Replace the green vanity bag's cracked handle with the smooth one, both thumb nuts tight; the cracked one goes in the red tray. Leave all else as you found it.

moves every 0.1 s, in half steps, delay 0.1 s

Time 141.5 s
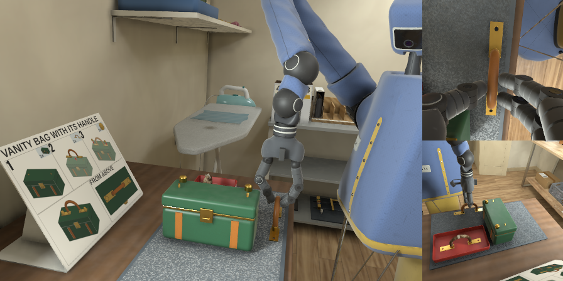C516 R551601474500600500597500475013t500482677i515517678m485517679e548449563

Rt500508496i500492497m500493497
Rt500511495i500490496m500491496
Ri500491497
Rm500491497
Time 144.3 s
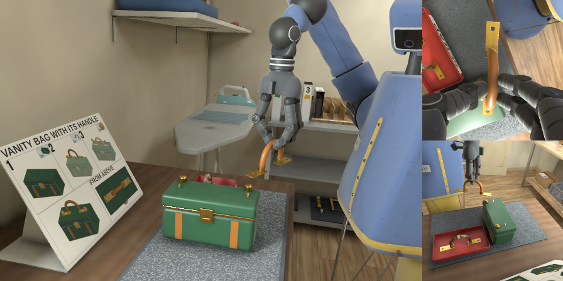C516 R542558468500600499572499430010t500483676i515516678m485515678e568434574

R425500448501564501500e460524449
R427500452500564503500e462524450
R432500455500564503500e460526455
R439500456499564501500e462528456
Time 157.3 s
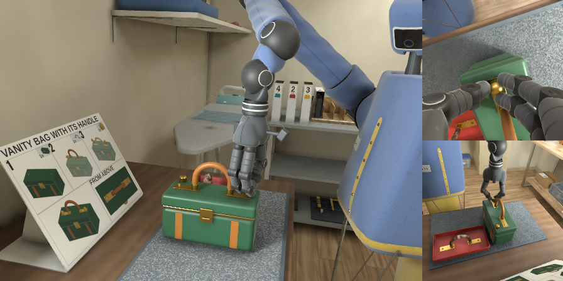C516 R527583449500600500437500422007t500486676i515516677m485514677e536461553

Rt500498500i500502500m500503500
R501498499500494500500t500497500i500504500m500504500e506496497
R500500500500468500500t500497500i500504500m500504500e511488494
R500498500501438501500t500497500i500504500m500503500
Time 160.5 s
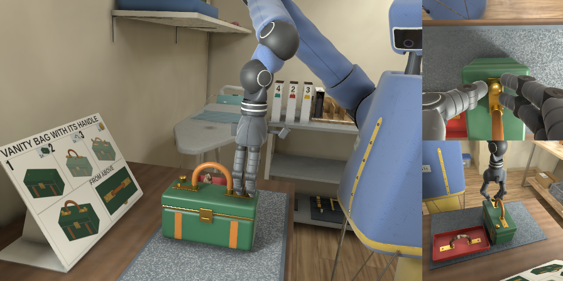C516 R526583449500600500476500403016t500481676i515520677m485520677e540457552

R499500499501406501500t500503501i500496501m500497501
R499498496500416500500t500504500i500496500e523478489
R500498497500432500500t500505500i500495500m500496500
R501498499499462501500t500504500i500496500m500495500
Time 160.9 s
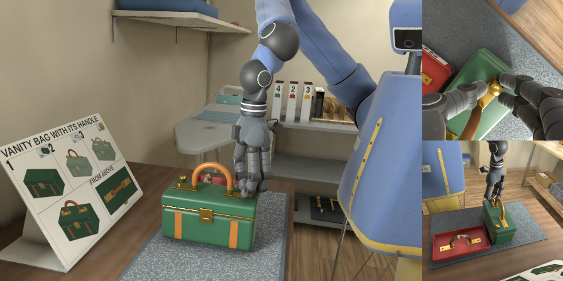C516 R525583449500600500546500411014t500482677i515517678m485518678e546451549

Rt500504499i500497499m500497499
Rt500508497i500495498m500495498
R501498499500510500500t500511494i500492496m500492496
R503498497501538499500t500510495i500493497m500491496e489510503
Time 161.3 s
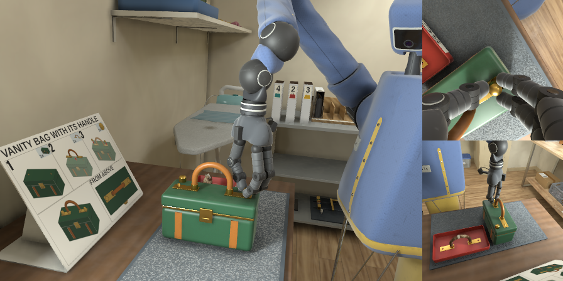C516 R525583449500600500560500420009t500484677i515514678m485516678e547450549

R504498499501566499500t500511496i500492498m500490497
R504496499500584500500i500493498e476524513
R504496499500592500500
R506498500500594500500e473530510
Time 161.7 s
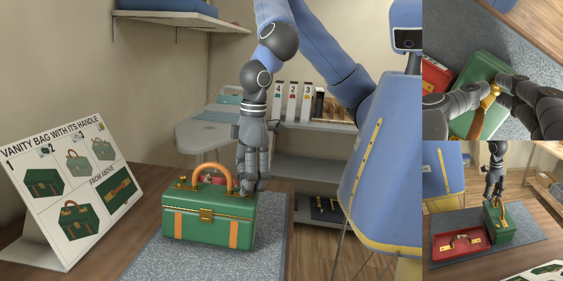C516 R526583449500600500519500402007t500485676i515513678m485516678e544453551

R504498499500594500500
R504498499501586499500e476526507
R503498497501576499500t500508497i500494498m500492497
R503498497500550500500t500504499i500498499m500497499
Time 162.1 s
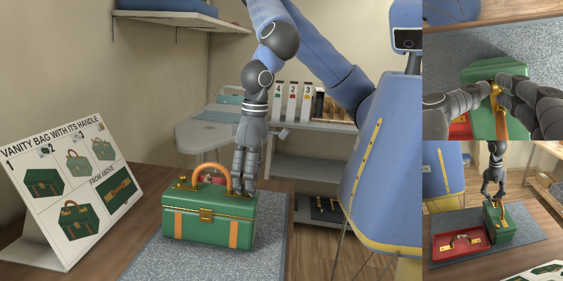C516 R526583449500600500451500413006t500486676i515513678m485516678e538459553

Rt500499500i500501500m500501500
Rt500498500i500502500m500502500
Rt500497500i500503500m500503500
Rt500496500i500504500m500504500
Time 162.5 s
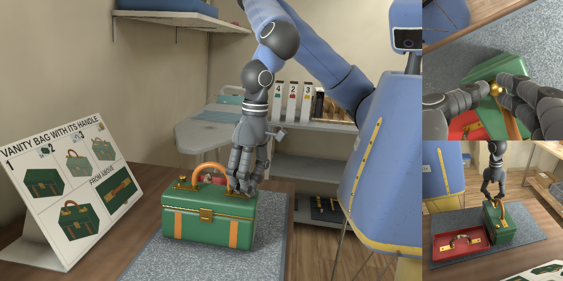C516 R527583449500600500433500426010t500484677i515514678m485517679e536462553

Rt500496500i500506500m500505500
Rt500497500i500505500m500503500
R501498499500498500500t500498500i500503500m500500499
R501498499500474500500m500499500
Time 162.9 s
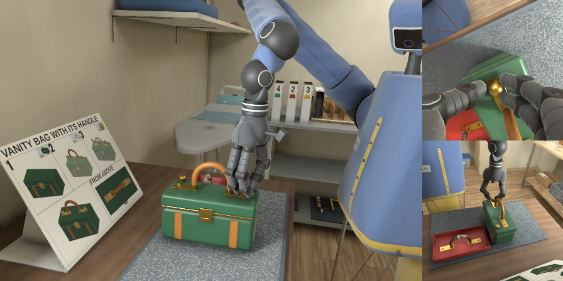C516 R526583449500600500433500425019t500479677i515520678m485522678e536462553

R501498499501444501500m500499500e516482493
R500498500501422501500
R500496497500408500500e524472493
R499498499500404500500
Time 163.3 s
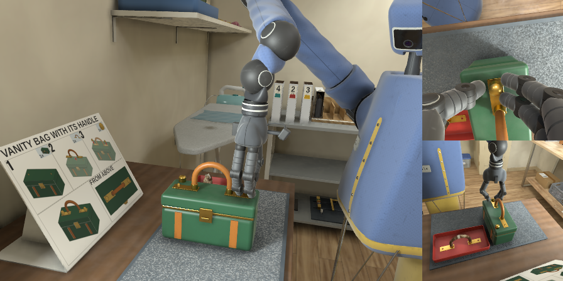C516 R526583449500600500466500406020t500478677i515521678m485521678e539458552

R499498499499404501500t500501500i500499500m500499500e525472489
R499500499499410501500t500506500i500495500m500495500
R500498497500418500500m500495500
R500498497500444500500t500506500i500495500m500495500e516486490
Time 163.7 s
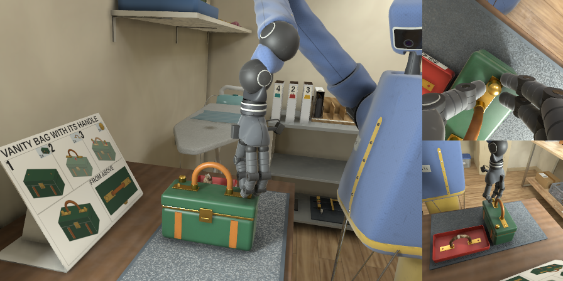C516 R526583449500600500537500407017t500480677i515520678m485520678e545452550

R500498497500476500500t500501500i500499500m500499500
Rt500505498i500498499m500497499
Rt500509496i500495498m500494497
R503498497500520500500t500507497i500497499m500495498
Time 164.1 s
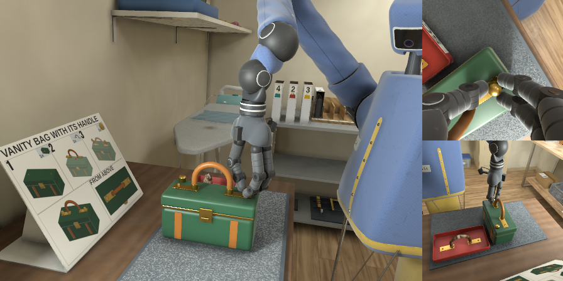C516 R525583449500600500560500420011t500483677i515515678m485516678e547450548

R504498499500550500500
R506498500500574500500e477524514
R506496500500588500500t500507497i500497499m500494498
R504496499500594500500t500509496i500495498m500492497e473528510
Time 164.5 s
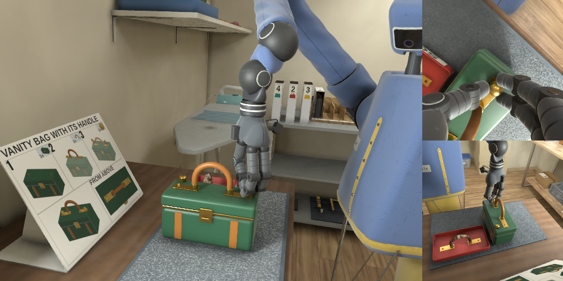C516 R526583449500600500529500404008t500484676i515514677m485516678e544453550

R504498499500594500500t500510496m500491497
R504498499501590499500t500511496i500494498m500490497e476528507
R504496499501584499500m500490496
R503496497501568501500t500507498i500496499m500493498
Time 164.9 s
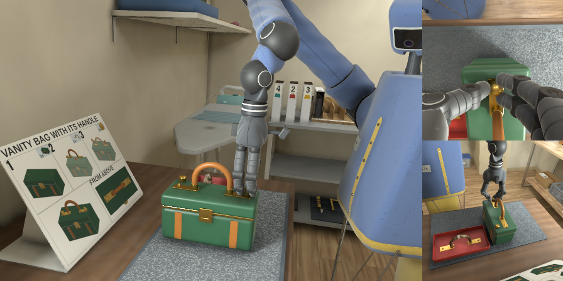C516 R526583449500600500460500408007t500486676i515514677m485516678e539459553

R503496497500536500500t500501499i500499499m500499499
Rt500499500i500501500m500502500
Rt500498500i500503500m500503500
R501498499501488501500t500496500i500504500m500503500
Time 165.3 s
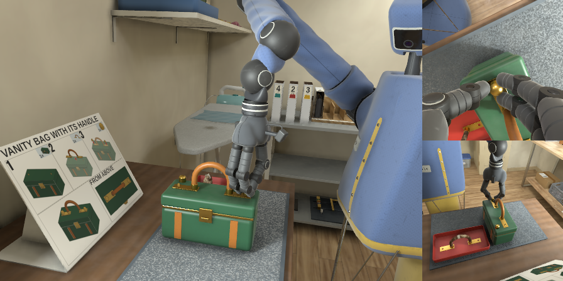C516 R526583449500600500433500426009t500485676i515515677m485517678e536462554

R501498499501460501500m500503500e511484494
R500498500500434500500i500503500
R500498500500416500500t500498500i500501500m500501500e521476496
R499500499500406500500t500498500i500501500
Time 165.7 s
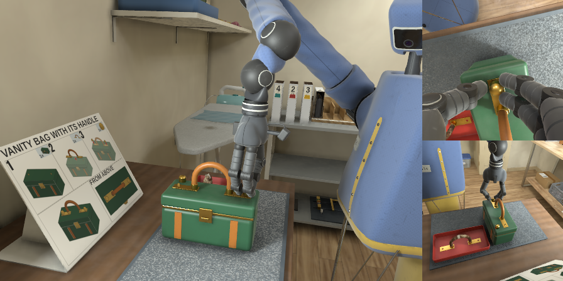C516 R526583449500600500457500410016t500481676i515519677m485521678e538459553

R499498499499404501500t500498500e525472489
R499498499499406501500t500504500i500497501m500495500
R500498497500412500500m500494500
R500500497500426500500t500505500i500496500e521482487
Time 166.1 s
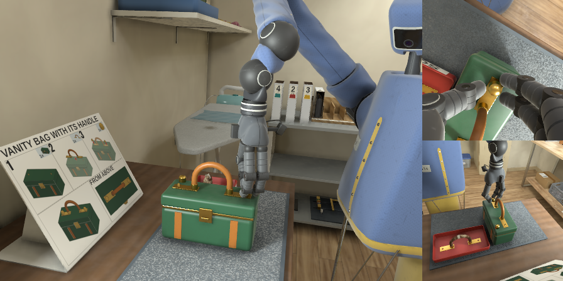C516 R526583449500600500528500404018t500480677i515519678m485520678e544453550

R500498497500456500500t500501499i500499499m500498499
Rt500505497i500496498m500496498
Rt500510496i500494498m500493497
R501498499499504501500t500512496i500493498m500493497
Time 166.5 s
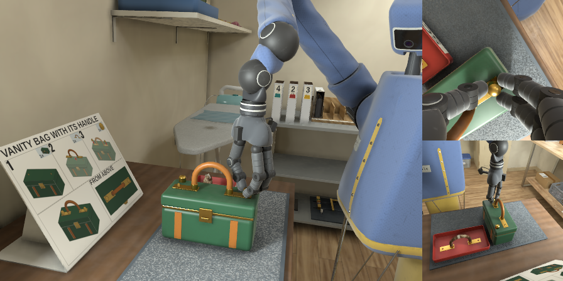C516 R525583449500600500560500420011t500482676i515515677m485516678e547450548

R503498500500532500500t500511496m500492497
R504498499500562500500i500495498m500491497
R504498499500582500500t500510496m500490496e476524510
R504496499500590500500
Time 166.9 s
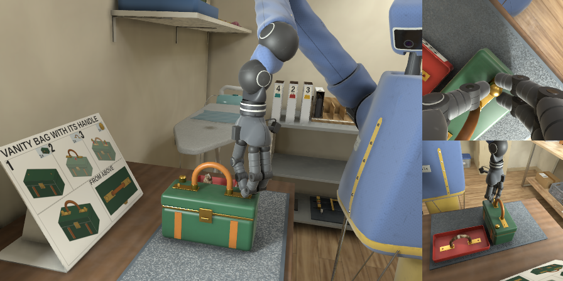C516 R525583449500600500539500408007t500485676i515512677m485516678e545452550

R504496499501594499500e473528510
R504498499501594499500
R506498497500588500500e476528507
R503496497500580500500m500490497
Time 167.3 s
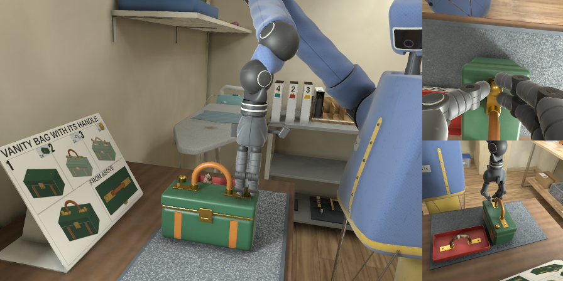C516 R526583449500600500469500405007t500485676i515512676m485516678e539458552

R503496497500556500500t500504498i500498499m500495498
R503496497500524500500t500499500i500501500m500501500
Rt500498500i500502500m500502500
R503498500500498500500t500498500i500503500m500503500
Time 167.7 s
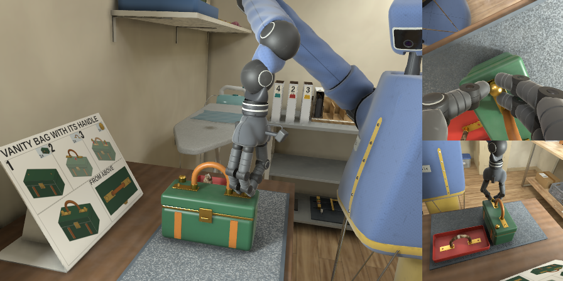C516 R526583449500600500433500426008t500484676i515512677m485517678e536462554

R501498499501478501500t500497500i500504500m500503500e508490494
R500498500501448501500
R500498500500424500500e518478493
R499498499500410500500t500498500i500502501m500500499
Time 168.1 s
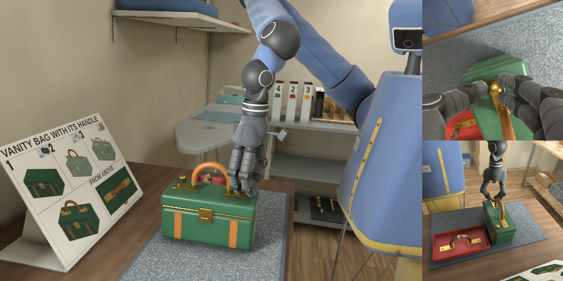C516 R526583449500600500448500414015t500481676i515516677m485521678e538460553

R499498499500404500500t500498500i500503501e523474489
R499498499500404500500
R499500499499408501500t500504501i500497501m500496501e525476489
R500500497499416501500
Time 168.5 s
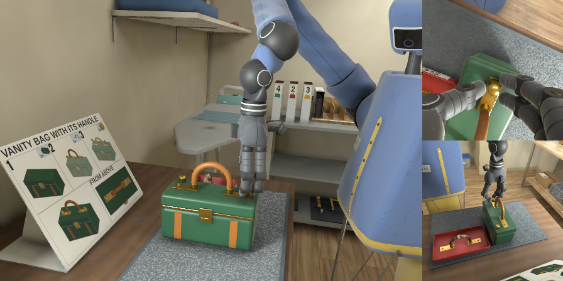C516 R526583449500600500517500402018t500479676i515519677m485520677e543454551

R500498497500438500500i500496500m500496500
R500496497500470500500i500499500m500499500
Rt500505498i500497499m500497499
Rt500510496i500494498m500494498
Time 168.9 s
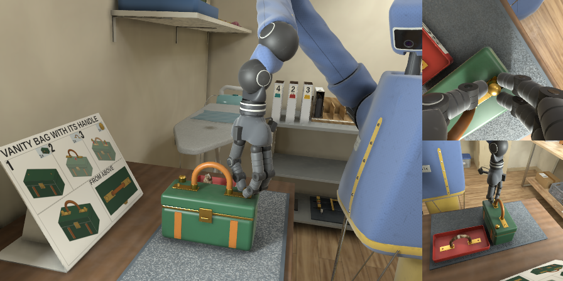C516 R525583449500600500560500420012t500482678i515515678m485517678e547450549

R504498499500514500500t500512495i500492497m500492497
R504498499500544500500t500511495m500492497
R504498499500570500500t500512495i500493497m500491496e480520508
R504498499500586500500i500494498m500491497
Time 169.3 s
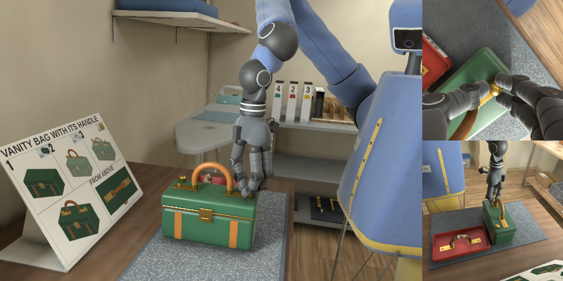C516 R525583449500600500546500411007t500484676i515512677m485516678e545452550

R506498497500594500500e475528508
R504496499501594499500
R504496499501592499500e475528506
R504498499501586499500
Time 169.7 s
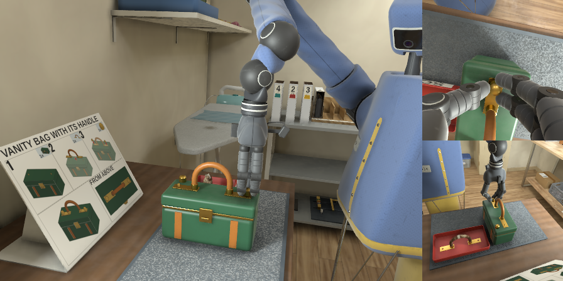C516 R526583449500600500479500402007t500485676i515513677m485516678e540457552

R504498499500572500500t500508497i500495498m500493497
R503496497500542500500t500503499i500498499m500497499e492512503
Rt500499500i500501500m500501500
Rt500498500i500502500m500502500
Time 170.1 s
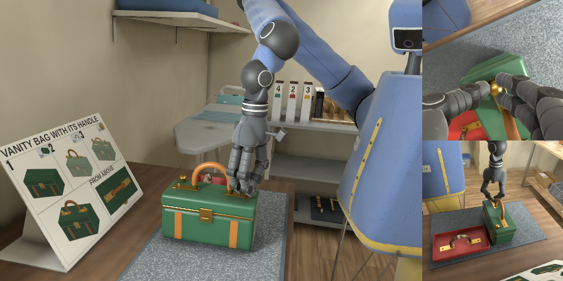C516 R526583449500600500433500425007t500485676i515513677m485516678e536462554

R501498499t500497500i500503500m500503500
Rt500496500i500504500m500504500
Ri500504500
hold
